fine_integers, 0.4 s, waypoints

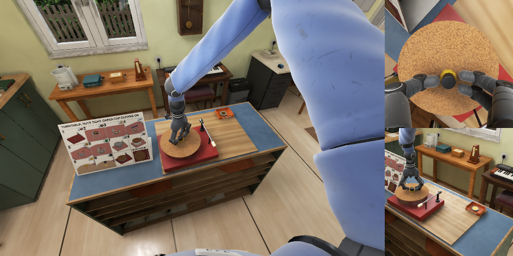R 728 -10 985, 0 0 -100, 79 -61 0, 37, tips 0 -30 158, 15 29 160, -15 30 160. Base. Head -7 46. Camera 139 -13 1680, 69 -8 -72, -12 -99 0
72817,-1034,98465,28136,13894,3,3709,0,-3033,15829,1517,2898,15994,-1517,2953,15979,0,0,0,-1179,7994

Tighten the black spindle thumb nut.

72794,-1059,98486,24682,19422,-19,3717,0,-3089,15832,1517,2903,15985,-1517,3004,16018,-5,15,3,-1175,7992
